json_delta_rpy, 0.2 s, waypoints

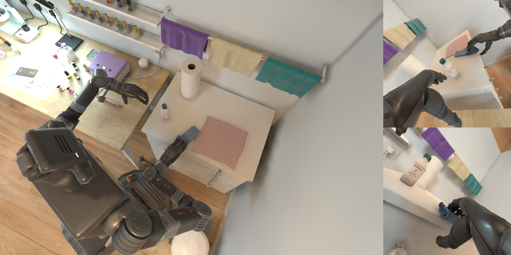R 396 -32 310, 73 5 -69, 69 4 73, 67, tips 15 7 124, 21 89 125, 4 90 125, -13 87 122, -28 88 109. L 390 280 431, 11 -14 -98, -63 75 -18, 96, tips 15 12 123, 21 -106 124, 4 -106 125, -13 -107 122, -28 -104 102. Base. Camera 148 -302 1397, 33 25 -91, 69 -73 5

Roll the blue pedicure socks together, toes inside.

{"right": {"position": {"x": 0.0, "y": 0.1, "z": -3.7}, "rotation": {"roll": 0.2, "pitch": -3.8, "yaw": -0.5}, "grip": 0.64, "thumb": {"thumb_x": -0.1, "thumb_y": 4.7, "thumb_z": 0.0}, "index": {"index_x": -0.1, "index_y": -5.0, "index_z": 0.6}, "middle": {"middle_x": 0.2, "middle_y": -2.6, "middle_z": 0.2}, "ring": {"ring_x": 0.0, "ring_y": -3.9, "ring_z": 0.0}, "little": {"little_x": -0.1, "little_y": -3.4, "little_z": -0.1}}, "left": {"position": {"x": 0.3, "y": 0.1, "z": -0.1}}, "base": {"forward": 0.1, "left": 0.0, "turn_left": 0.0}}
